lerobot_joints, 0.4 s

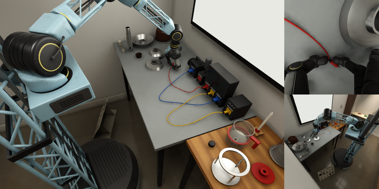R joints -36 76 -41 81 -112 -47 62, 818 163 804, 4 8 -100, 6 99 9, 12, tips 0 -22 157, 30 121 160, 0 13 160, -30 124 157. Torso joints 645. Base. Camera 119 -599 1562, 33 61 -72, 84 -54 -6
{"j1.pos": -36.0, "j2.pos": 75.8, "j3.pos": -41.5, "j4.pos": 80.9, "j5.pos": -111.9, "j6.pos": -47.4, "j7.pos": 62.1, "grip.pos": 8, "thumb_x.pos": 0.0, "thumb_y.pos": -22.0, "thumb_z.pos": 156.7, "index_x.pos": 30.3, "index_y.pos": 121.4, "index_z.pos": 160.0, "middle_x.pos": 0.0, "middle_y.pos": 13.0, "middle_z.pos": 160.4, "ring_x.pos": -30.3, "ring_y.pos": 124.3, "ring_z.pos": 156.9, "t1.pos": 645.0, "forward.pos": 0.0, "left.pos": 0.0, "turn_left.pos": 0.0}

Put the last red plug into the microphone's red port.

{"j1.pos": -35.7, "j2.pos": 76.0, "j3.pos": -41.0, "j4.pos": 80.6, "j5.pos": -111.5, "j6.pos": -47.4, "j7.pos": 61.8, "grip.pos": 3, "thumb_x.pos": 0.0, "thumb_y.pos": -19.9, "thumb_z.pos": 157.1, "index_x.pos": 30.3, "index_y.pos": 123.4, "index_z.pos": 158.1, "middle_x.pos": 0.0, "middle_y.pos": 7.2, "middle_z.pos": 158.1, "ring_x.pos": -30.3, "ring_y.pos": 122.5, "ring_z.pos": 158.8, "t1.pos": 644.8, "forward.pos": -0.1, "left.pos": 0.0, "turn_left.pos": 0.0}
